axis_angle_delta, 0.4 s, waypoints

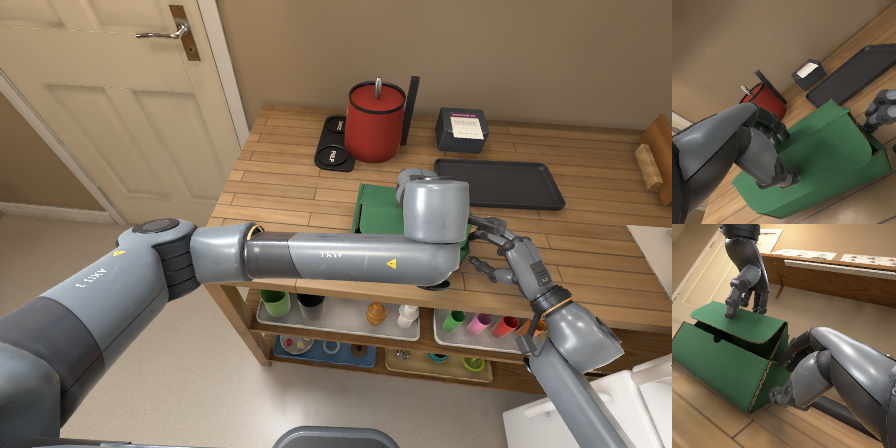R 482 -267 62, 67 48 -57, 60 11 79, 35, tips 17 21 124, 26 73 125, 6 73 125, -13 40 66. L 514 -133 136, 19 -1 -98, -98 7 -19, 47, tips 16 -14 124, 26 -77 125, 6 -78 124, -13 -40 66. Base. Head 2 52. Camera 124 3 591, 61 2 -79, 3 -100 0

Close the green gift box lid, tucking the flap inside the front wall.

right position: 0.1 0.0 -0.1; rotation: -0.43 0.88 0.18 0.1; gripper: 3.4; thumb: 0.0 0.0 0.0; index: 0.0 -0.2 0.0; middle: 0.0 0.0 0.0; ring: 0.0 0.1 -0.1
left position: -0.4 0.0 -2.1; rotation: -0.08 -1.00 -0.03 3.3; gripper: 3.5; thumb: 0.2 -0.4 -0.1; index: 0.0 -0.1 0.0; middle: 0.0 0.0 0.0; ring: 0.0 0.0 0.0
base: 0.0 0.0 0.0
